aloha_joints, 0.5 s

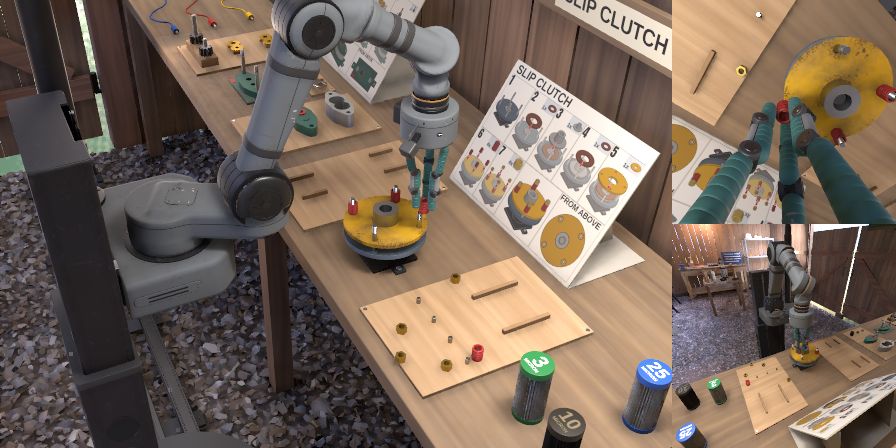R joints 28 -26 13 108 -19 68 -100, 521 -86 152, 1 -1 -100, -98 18 -1, 18. Torso joints 748. Base. Camera -142 -1132 1027, 33 72 -60, 91 -42 -1
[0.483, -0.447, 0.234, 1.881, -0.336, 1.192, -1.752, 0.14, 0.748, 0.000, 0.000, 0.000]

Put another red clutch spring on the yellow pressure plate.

[0.453, -0.457, 0.238, 1.878, -0.329, 1.191, -1.716, 0.08, 0.748, 0.000, 0.000, 0.000]
